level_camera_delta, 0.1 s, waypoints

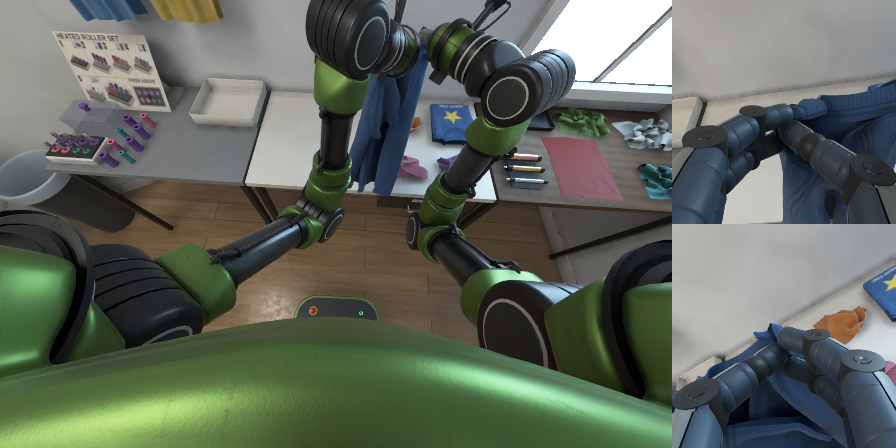R 192 263 495, 4 44 90, 87 42 -24, 0, tips 0 -6 145, 12 4 147, -12 5 145. L 91 263 500, 4 44 90, 96 23 -16, 0, tips 0 5 144, 12 -3 146, -12 -5 146. Base. Head 3 66. Camera 1600, 0 91 41, 100 0 0

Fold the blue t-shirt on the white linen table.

R503501501498500500500t500526484i500478488m500483491 L503500501500500500501t500479487i500520490m500519490 B500500500
